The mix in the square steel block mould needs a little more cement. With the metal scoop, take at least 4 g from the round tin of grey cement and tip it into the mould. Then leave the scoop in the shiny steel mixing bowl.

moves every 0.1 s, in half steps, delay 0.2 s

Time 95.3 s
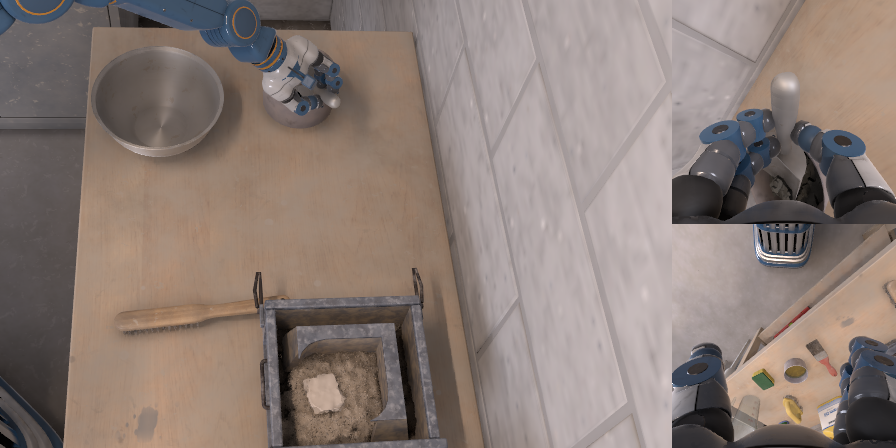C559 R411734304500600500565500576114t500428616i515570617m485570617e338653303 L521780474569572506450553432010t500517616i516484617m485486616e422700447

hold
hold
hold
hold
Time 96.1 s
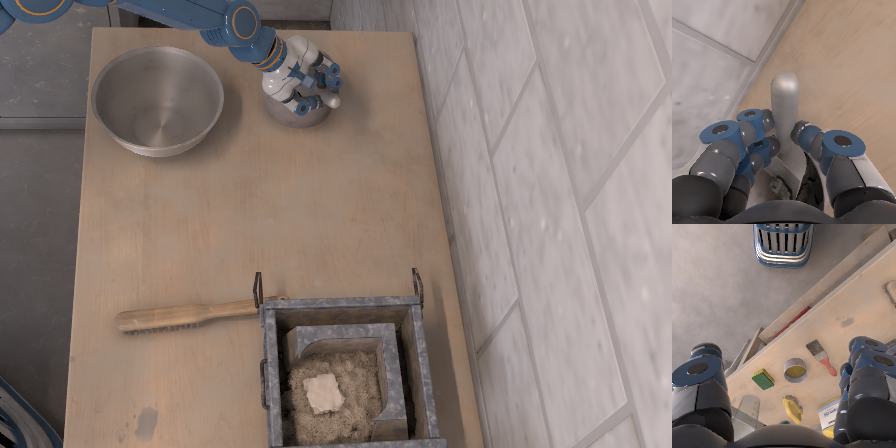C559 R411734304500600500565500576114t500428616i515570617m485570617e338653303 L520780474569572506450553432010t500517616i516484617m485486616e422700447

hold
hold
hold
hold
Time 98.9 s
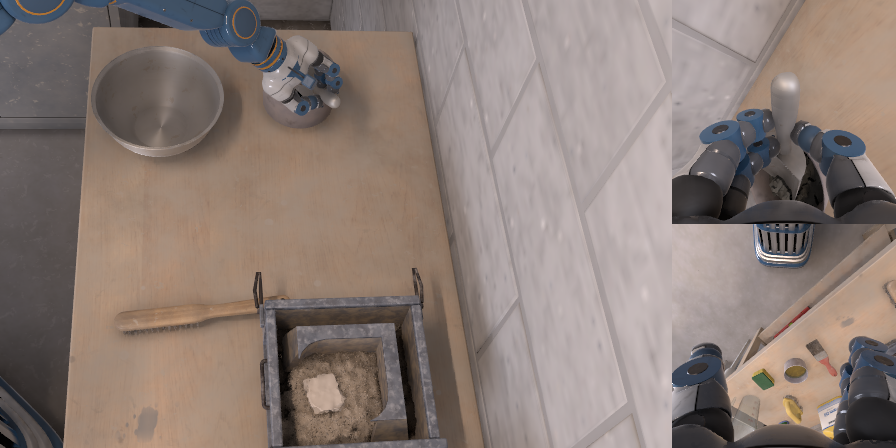C559 R411734304500600500565500576114t500428616i515570617m485570617e338653303 L521780474569572506450553432010t500517616i516484617m485485616e422700447

hold
hold
hold
hold
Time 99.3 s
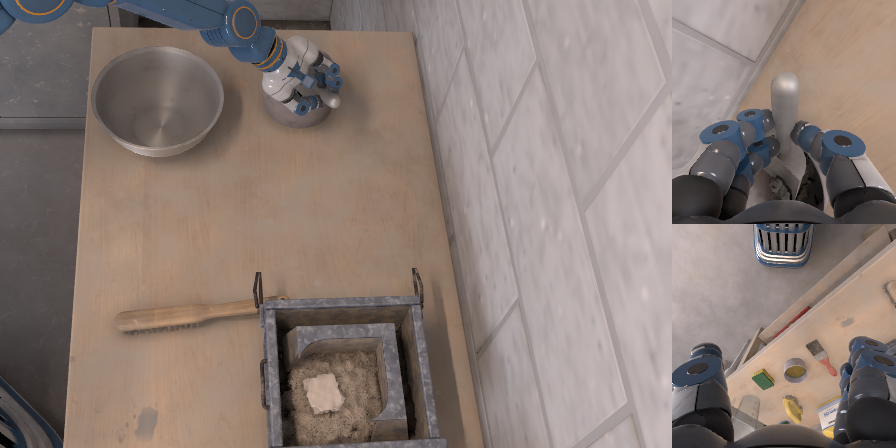C559 R411734304500600500565500576114t500428616i515570617m485570617e338653303 L521780474569572506450553432010t500517616i516484617m485485616e422700447

hold
hold
hold
hold
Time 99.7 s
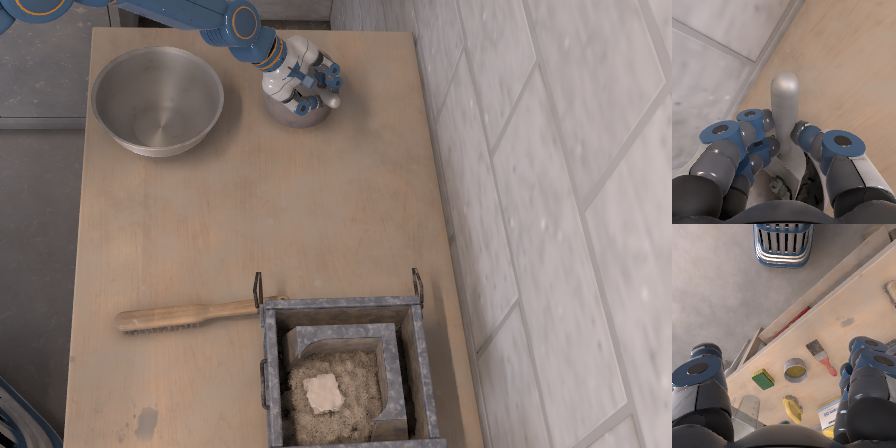C559 R411734304500600500565500576114t500428616i515570617m485570617e338653303 L521780474569572506450553432010t500517616i516484617m485485616e422700447

hold
hold
hold
hold
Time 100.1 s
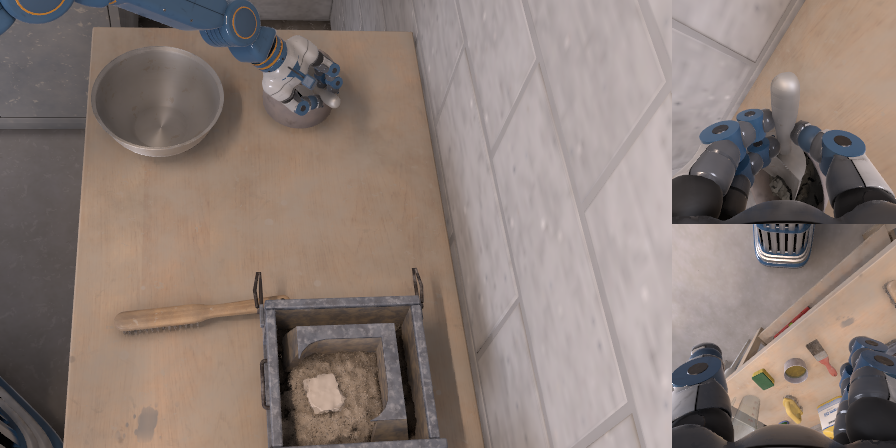C559 R411734304500600500565500576114t500428616i515570617m485570617e338653303 L521780474569572506450553432010t500517616i516484617m485485616e422700447

hold
hold
hold
hold
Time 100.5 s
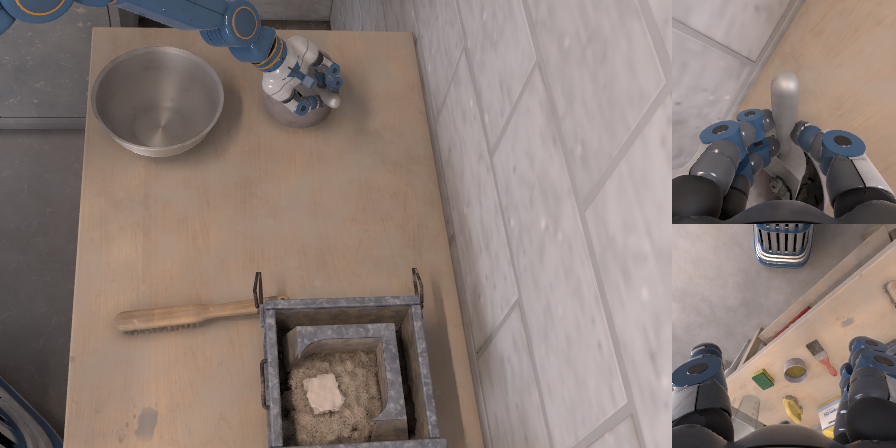C559 R411734304500600500565500576114t500428616i515570617m485570617e338653303 L521780474569572506450553432010t500517616i516484617m485485616e422700447

hold
hold
hold
Lt501486491i497516490m499505498
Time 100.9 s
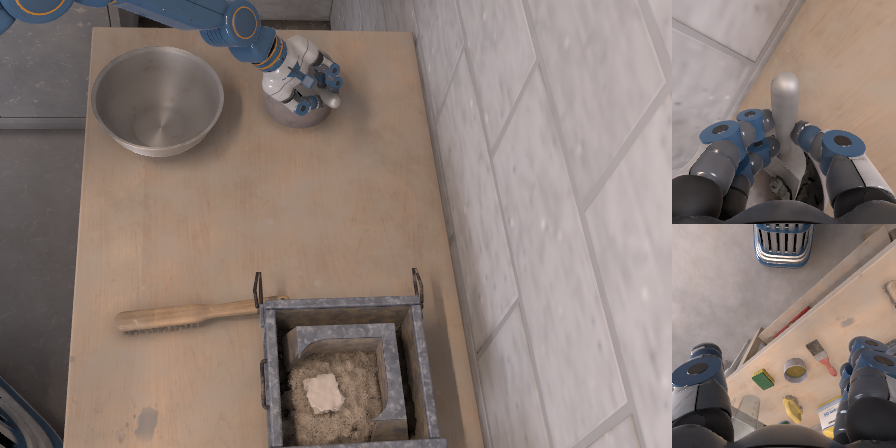C559 R411734304500600500565500576114t500428616i515570617m485570617e338653303 L521780474569572506450553432010t500517616i516484617m485485616e422700447

hold
hold
hold
hold
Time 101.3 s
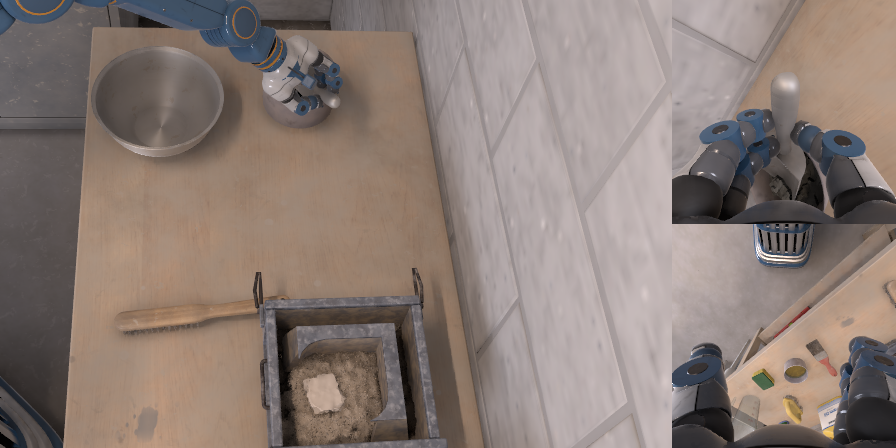C559 R411734304500600500565500576114t500428616i515570617m485570617e338653303 L520780474569572506450553432010t500517616i515484617m485485617e422700447

hold
hold
hold
hold
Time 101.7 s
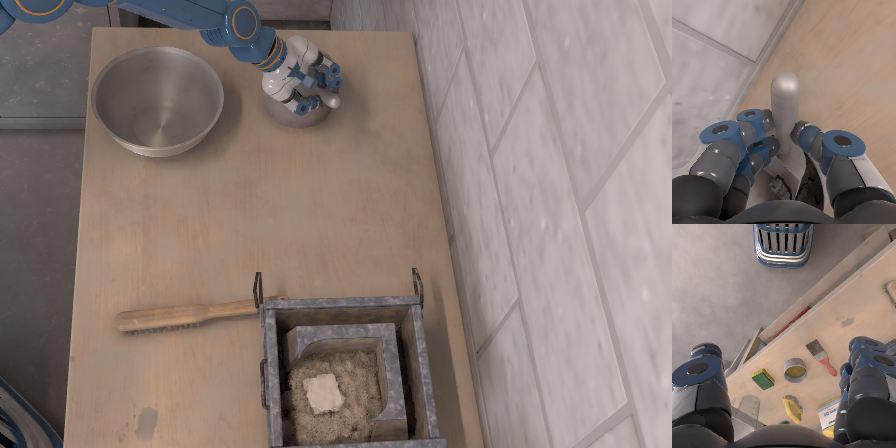C559 R411734304500600500565500576114t500428616i515570617m485570617e338653303 L520780474569572506450553432010t500517616i515484617m485485617e422700447

hold
hold
hold
hold
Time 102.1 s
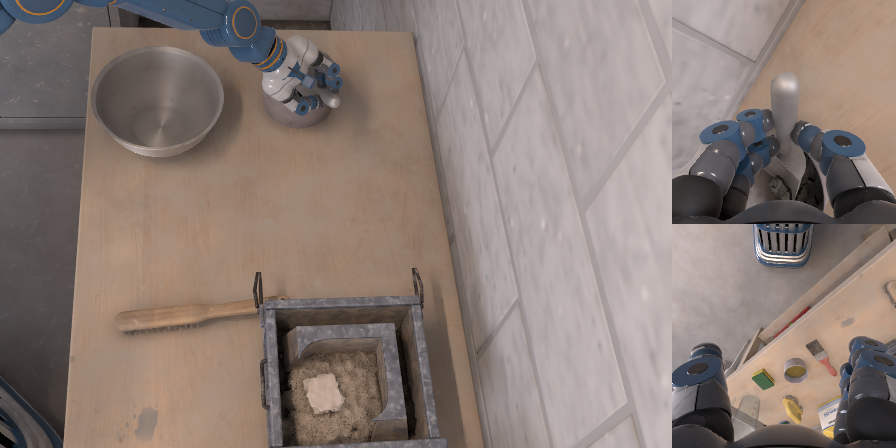C559 R411734304500600500565500576114t500428616i515570617m485570617e338653303 L520780474569572506450553432010t500517616i515484617m485485617e422700447

hold
hold
hold
hold
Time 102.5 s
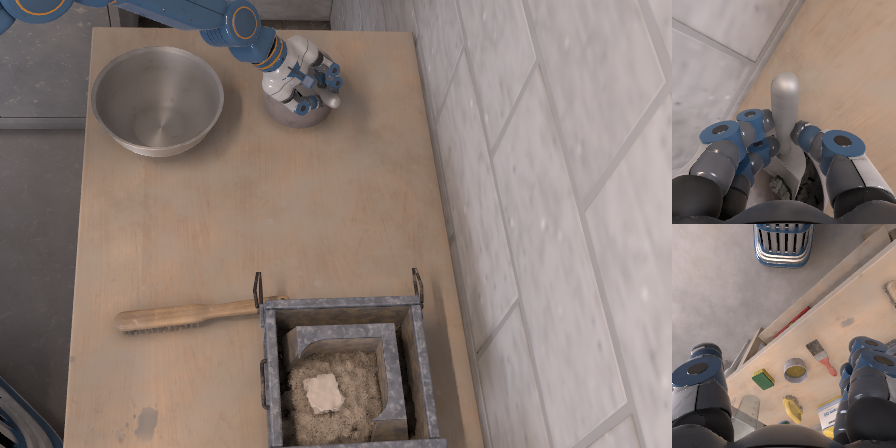C559 R411734304500600500565500576114t500428616i515570617m485570617e338653303 L520780474569572506450553432010t500517616i515484617m485485617e422700447

hold
hold
hold
hold
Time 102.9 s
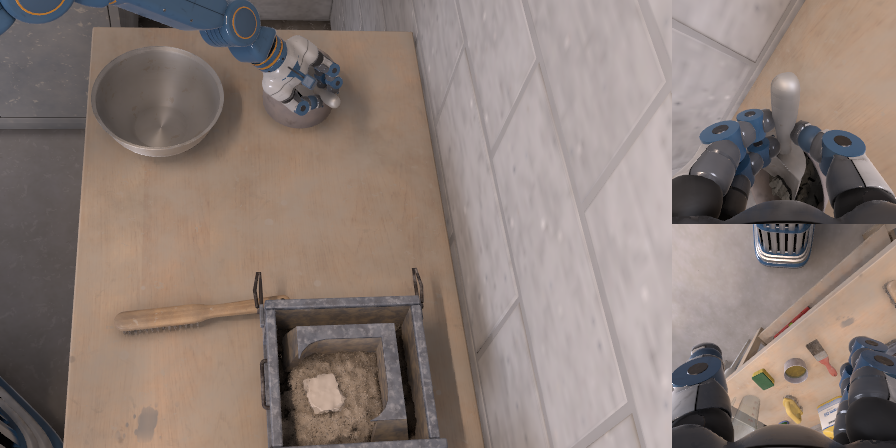C559 R411734304500600500565500576114t500428616i515570617m485570617e338653303 L520780474569572506450553432010t500517616i515484617m485485617e422700447

hold
hold
hold
hold
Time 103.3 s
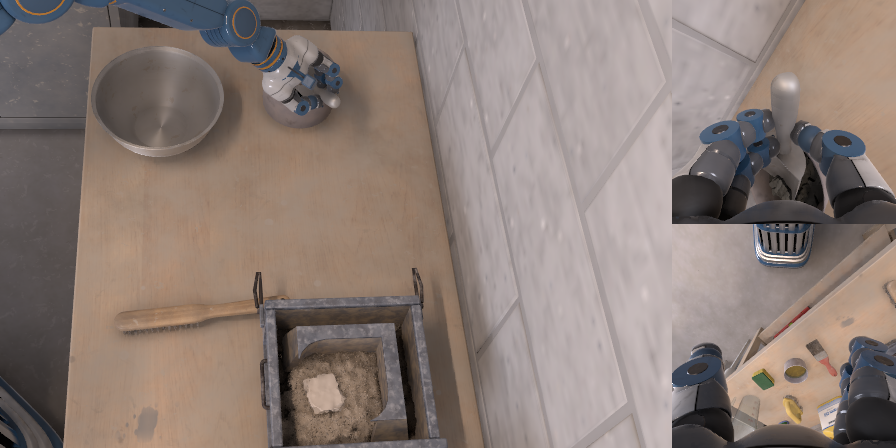C559 R411734304500600500565500576114t500428616i515570617m485570617e338653303 L520780474569572506450553432010t500517616i515484617m485485617e422700447

hold
hold
hold
hold
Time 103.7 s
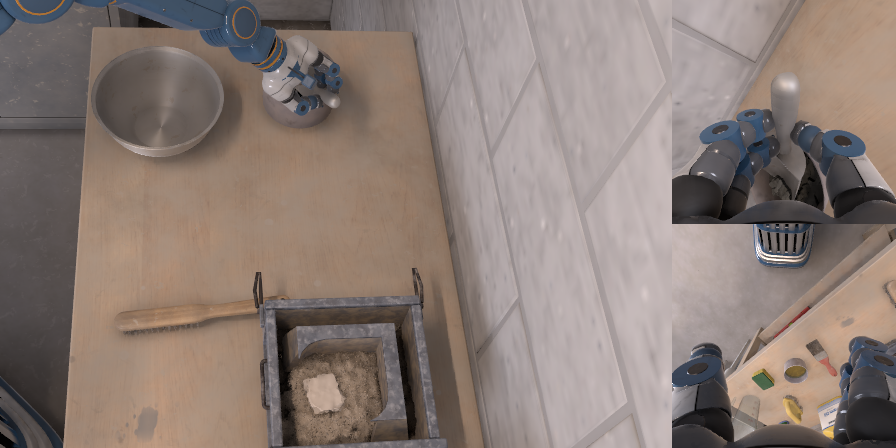C559 R411734304500600500565500576114t500428616i515570617m485570617e338653303 L520780474569572506450553432010t500517616i515484617m485485617e422700447

hold
hold
hold
hold
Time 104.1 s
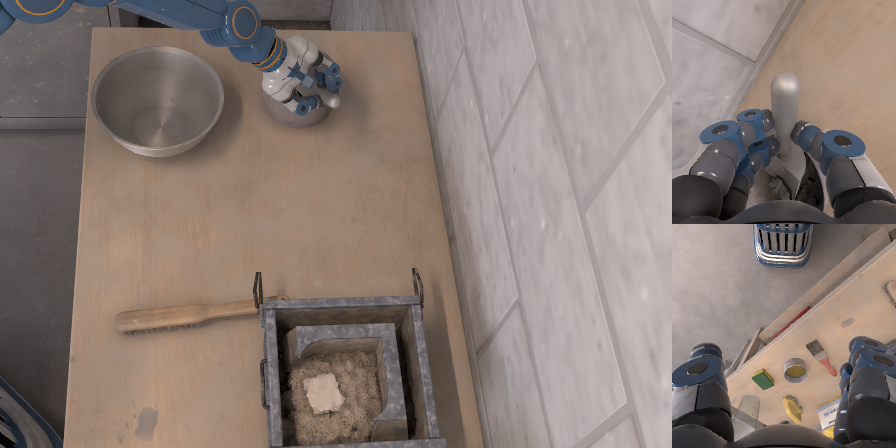C559 R411734304500600500565500576114t500428616i515570617m485570617e338653303 L520780474569572506450553432010t500517616i515484617m485485617e422700447

hold
hold
hold
hold
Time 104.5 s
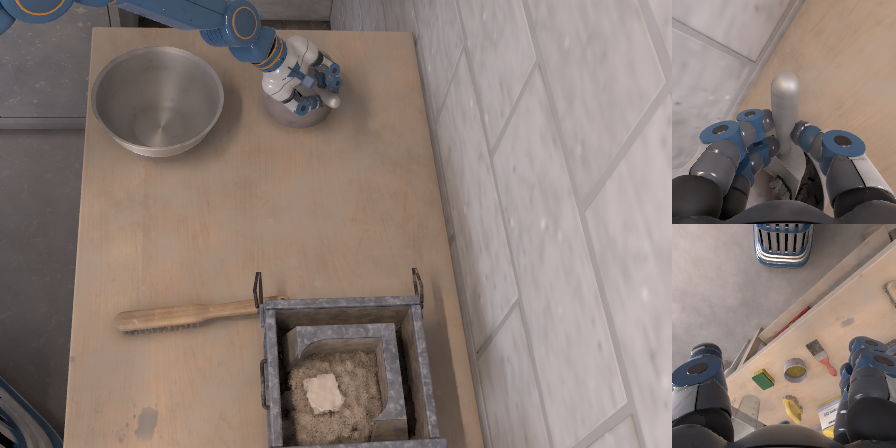C559 R411734304500600500565500576114t500428616i515570617m485570617e338653303 L520780474569572506450553432010t500517616i515484617m485485617e422700447

hold
hold
hold
hold
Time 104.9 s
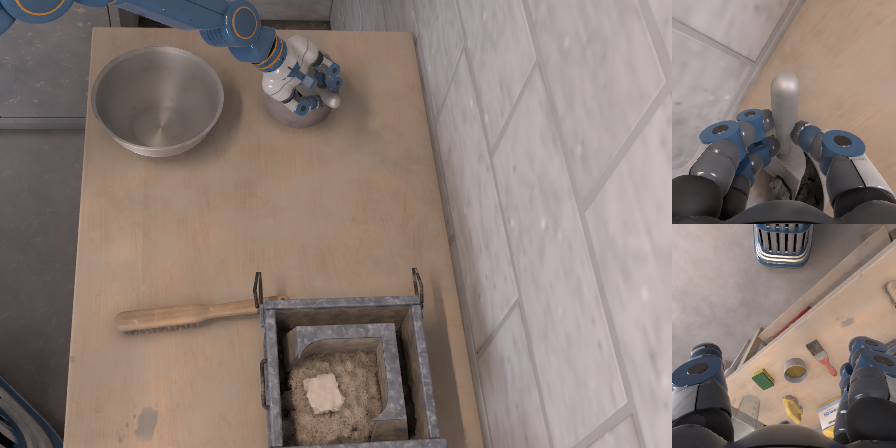C559 R411734304500600500565500576114t500428616i515570617m485570617e338653303 L520780474569572506450553432010t500517616i515484617m485485617e422700447

hold
hold
hold
hold
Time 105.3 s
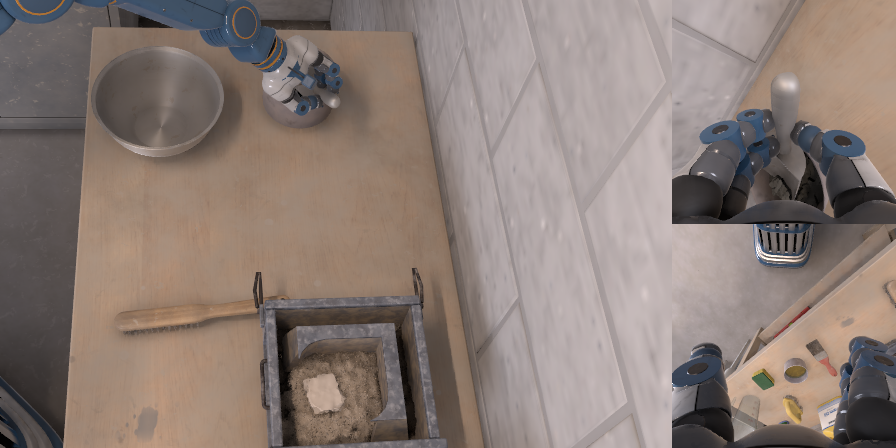C559 R411734304500600500565500576114t500428616i515570617m485570617e338653303 L520780474569572506450553432010t500517616i515484617m485485617e422700447

hold
hold
hold
hold
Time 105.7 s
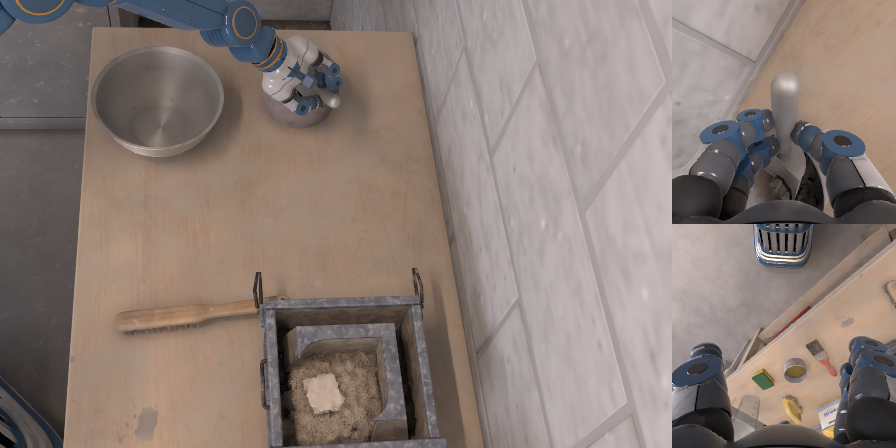C559 R411734304500600500565500576114t500428616i515570617m485570617e338653303 L520780474569572506450553432010t500517616i515484617m485485617e422700447

hold
hold
hold
hold
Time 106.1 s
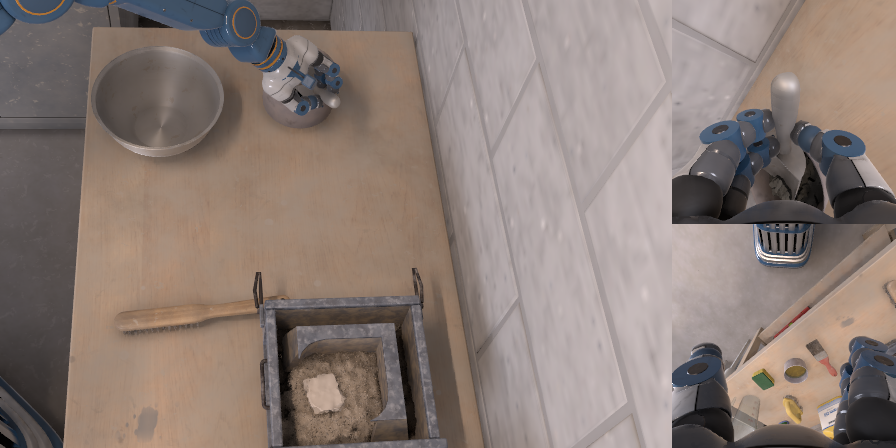C559 R411734304500600500565500576114t500428616i515570617m485570617e338653303 L520780474569572506450553432010t500517616i515484617m485485617e422700447

hold
hold
hold
hold
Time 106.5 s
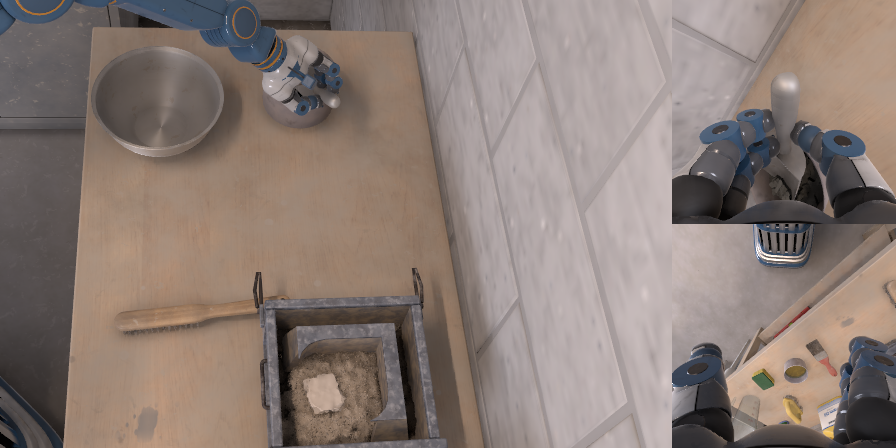C559 R411734304500600500565500576114t500428616i515570617m485570617e338653303 L520780474569572506450553432010t500517616i515484617m485485617e422700447

hold
hold
hold
hold
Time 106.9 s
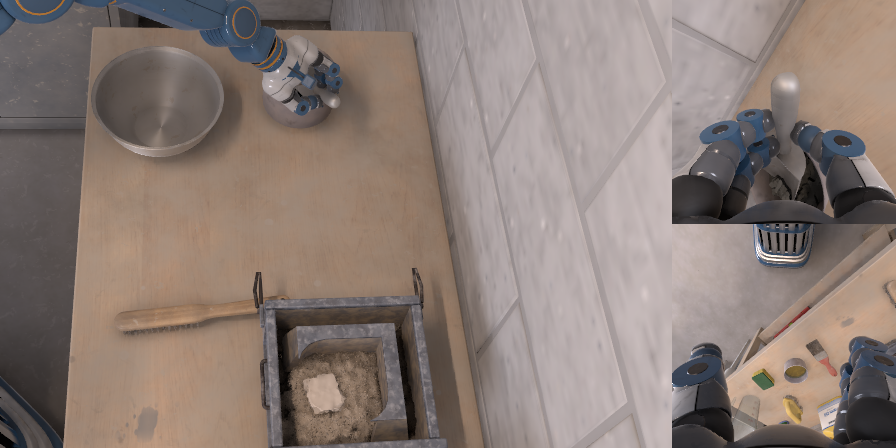C559 R411734304500600500565500576114t500428616i515570617m485570617e338653303 L520780474569572506450553432010t500517616i515484617m485485617e422700447

hold
hold
hold
Lt501486491i497517489m499504498
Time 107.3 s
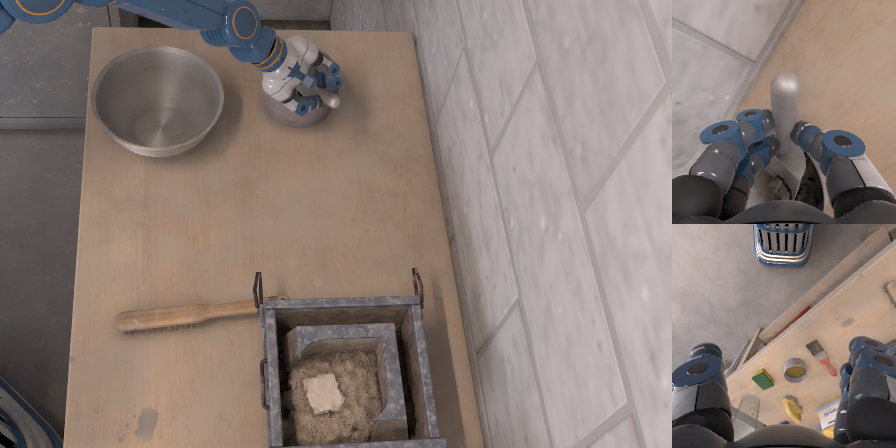C559 R411734304500600500565500576114t500428616i515570617m485570617e338653303 L520780474569572506450553432010t500517616i515484617m485485617e422700447

hold
hold
hold
hold
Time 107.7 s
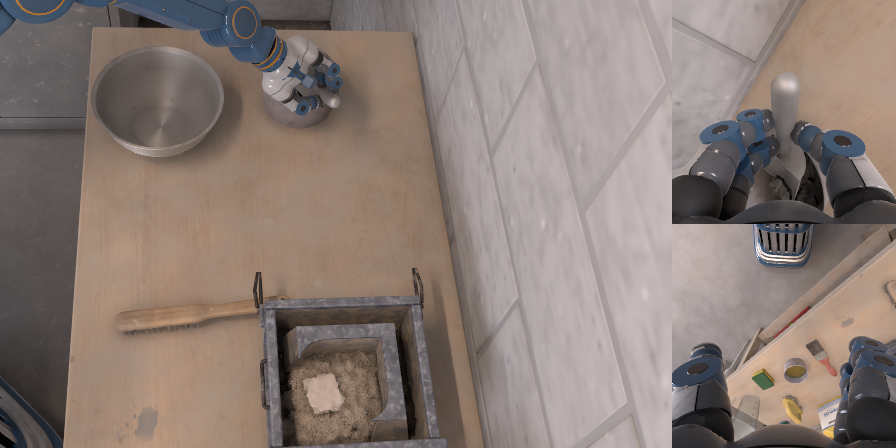C559 R411734304500600500565500576114t500428616i515570617m485570617e338653303 L520780474569572506450553432010t500517616i515484617m485485617e422700447

hold
hold
hold
hold
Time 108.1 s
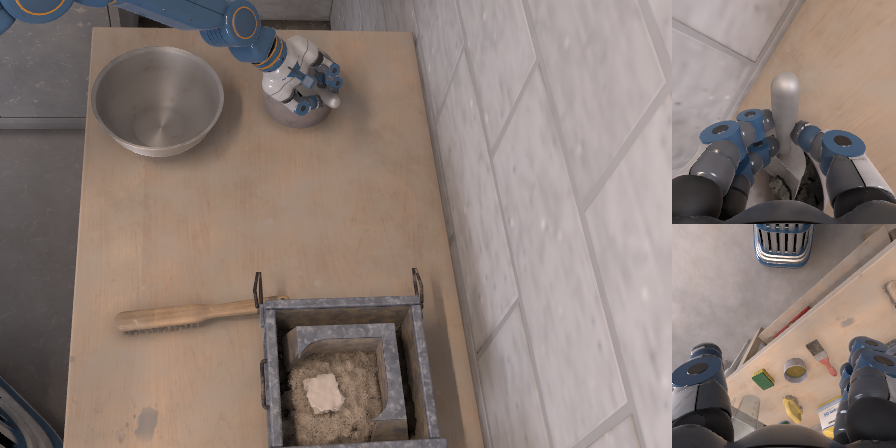C559 R411734304500600500565500576114t500428616i515570617m485570617e338653303 L520780474569572506450553432010t500517616i515484617m485485617e422700447

hold
hold
hold
hold
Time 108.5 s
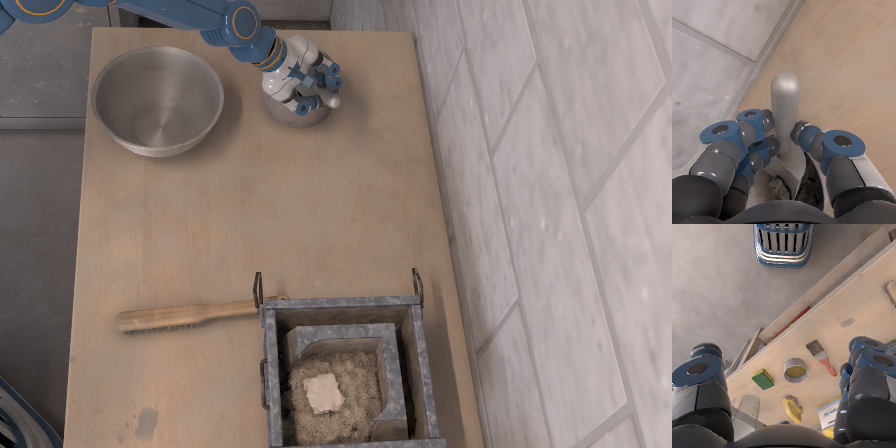C559 R411734304500600500565500576114t500428616i515570617m485570617e338653303 L520780474569572506450553432010t500517616i515484617m485485617e422700447

hold
hold
hold
hold
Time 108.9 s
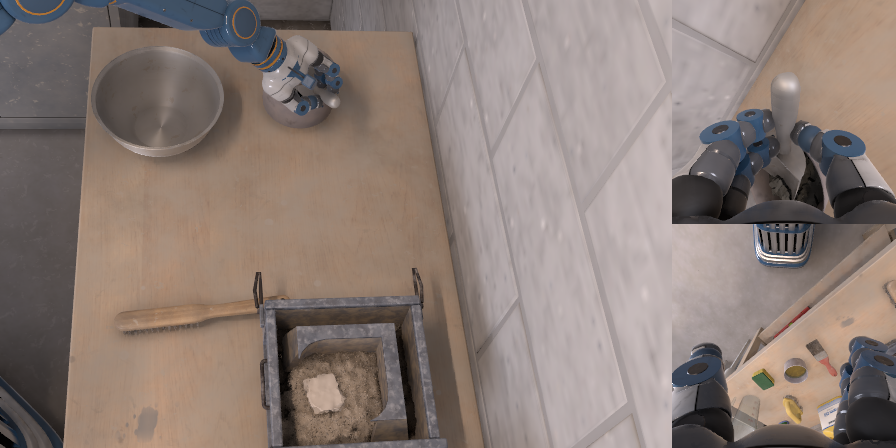C559 R411734304500600500565500576114t500428616i515570617m485570617e338653303 L520780474569572506450553432010t500517616i515484617m485485617e422700447

hold
hold
hold
hold
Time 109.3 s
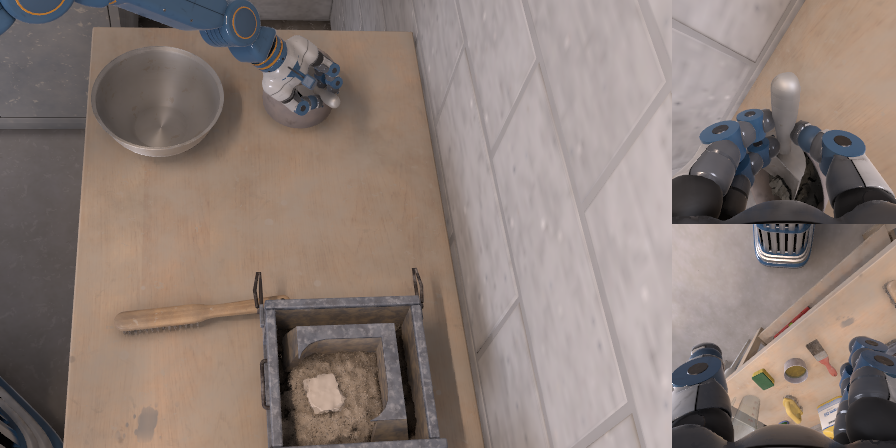C559 R411734304500600500565500576114t500428616i515570617m485570617e338653303 L520780474569572506450553432010t500517616i515484617m485485617e422700447

hold
hold
hold
hold
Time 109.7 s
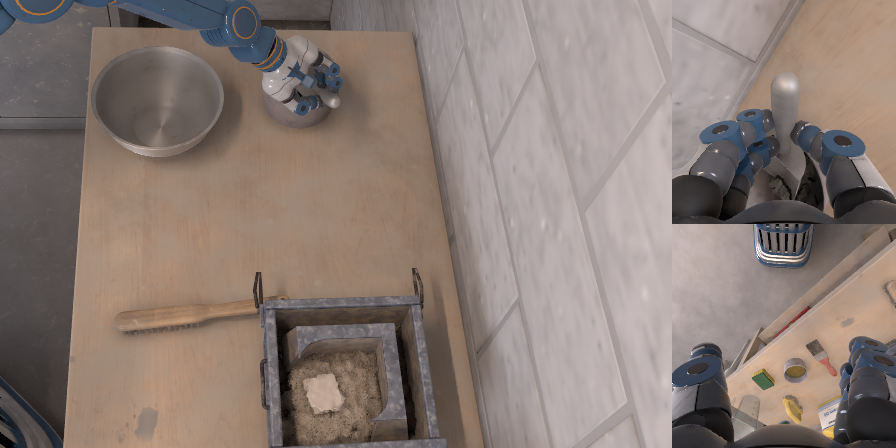C559 R411734304500600500565500576114t500428616i515570617m485570617e338653303 L520780474569572506450553432010t500517616i515484617m485485617e422700447

hold
hold
hold
hold
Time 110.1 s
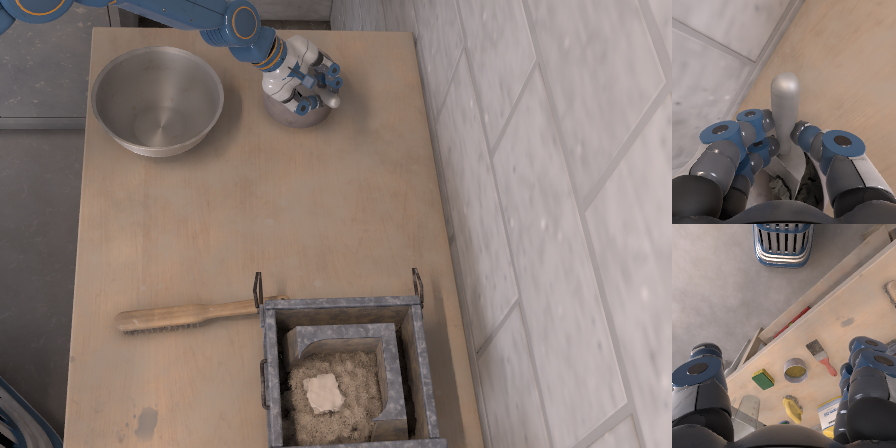C559 R411734304500600500565500576114t500428616i515570617m485570617e338653303 L520780474569572506450553432010t500517616i515484617m485485617e422700447

hold
hold
hold
hold
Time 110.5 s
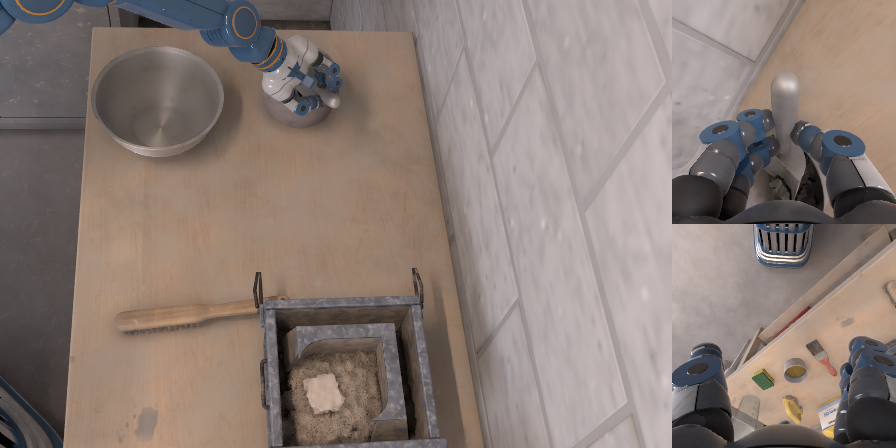C559 R411734304500600500565500576114t500428616i515570617m485570617e338653303 L520780474569572506450553432010t500517616i515484617m485485617e422700447

hold
hold
hold
hold
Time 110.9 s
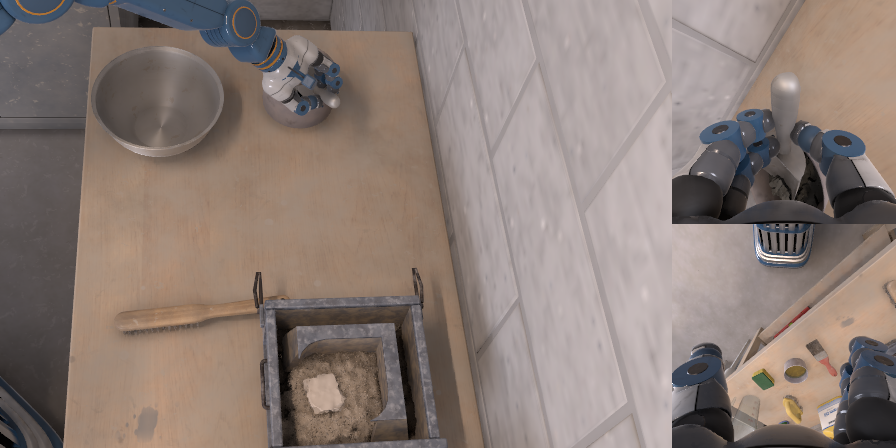C559 R411734304500600500565500576114t500428616i515570617m485570617e338653303 L520780474569572506450553432010t500517616i515484617m485485617e422700447

hold
hold
hold
hold
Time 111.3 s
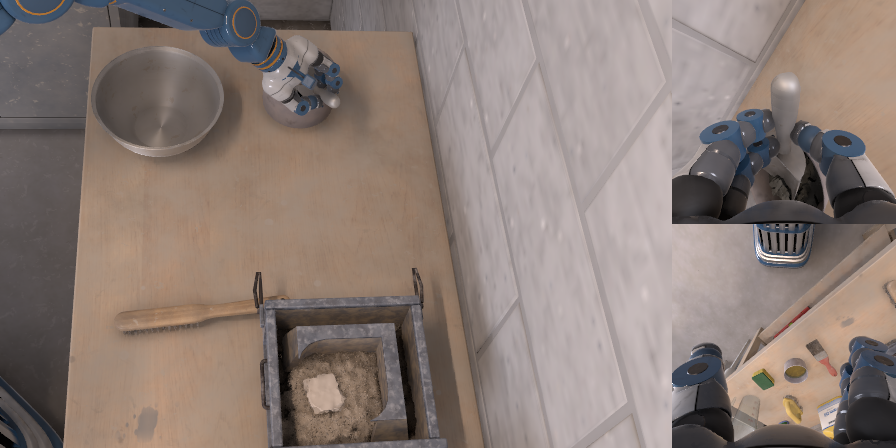C559 R411734304500600500565500576114t500428616i515570617m485570617e338653303 L520780474569572506450553432010t500517616i515484617m485485617e422700447

hold
hold
hold
hold
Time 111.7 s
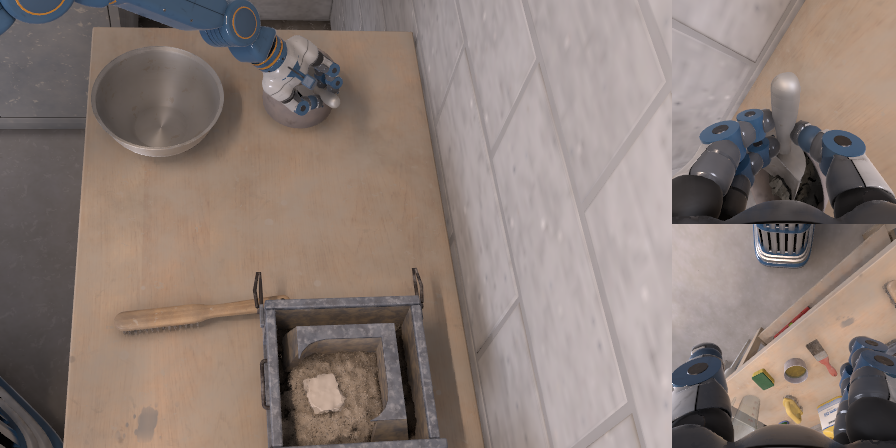C559 R411734304500600500565500576114t500428616i515570617m485570617e338653303 L520780474569572506450553432010t500517616i515484617m485485617e422700447

hold
hold
hold
L501498502497502499500t501491495i498512493m500503499
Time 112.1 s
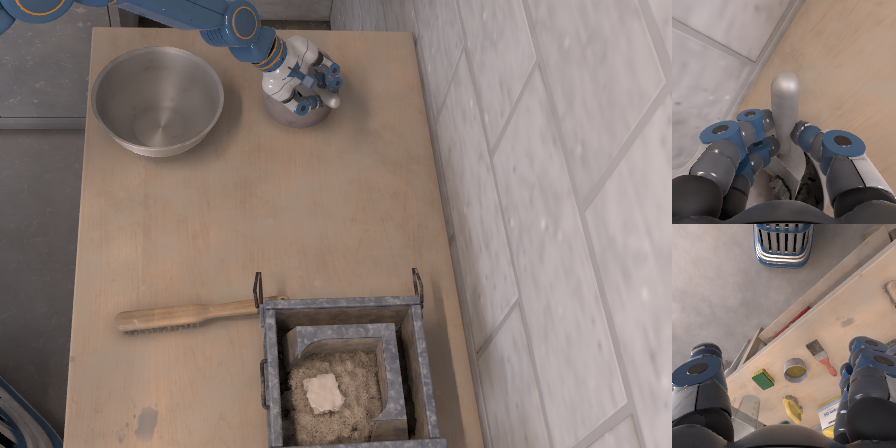C559 R411734304500600500565500576114t500428616i515570617m485570617e338653303 L520780474569572506450553432010t500517616i515484617m485485617e422700447

L501498502497504499500t500498499i499503499m500501500
L501500502496508500500t500501500i500499500m500499500
L500500500491514499500t500501500i500499500m500498500
L500502500486520497500t500502500i500498500m500497500
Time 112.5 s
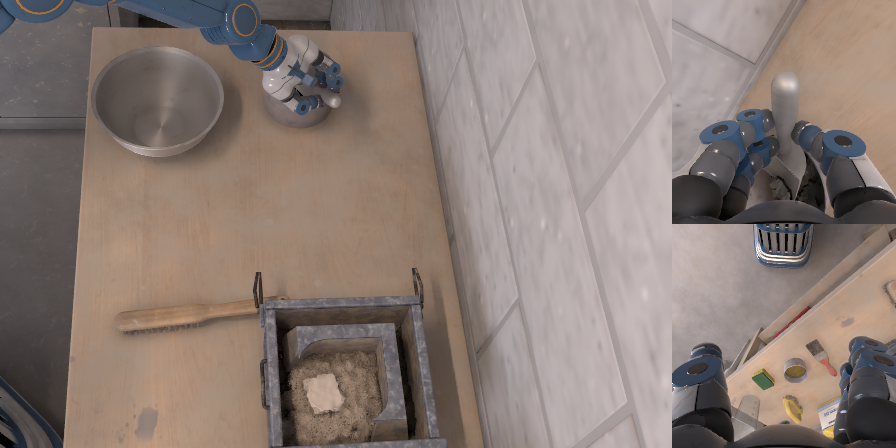C559 R411734304500600500565500576114t500428616i515570617m485570617e338653303 L521780474569572503449552432012t500518616i515483617m485485617e422700447

L503502501481524496500t500502499i500498499m500497500
L503502501482524498500t500506499i500494499m500493500
L503502501486522497500i500494500m500492501
L502500499489516498500t500505500i500496500
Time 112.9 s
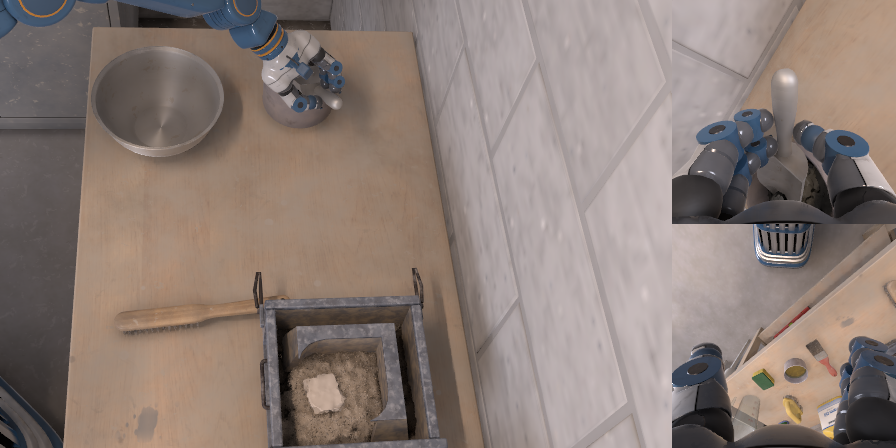C559 R411734304500600500565500576114t500428616i515570617m485570617e338653303 L521780475570570484439546435016t500520616i515481617m485482617e420708452

L500500500493510498500i500498501m500496501
hold
hold
hold
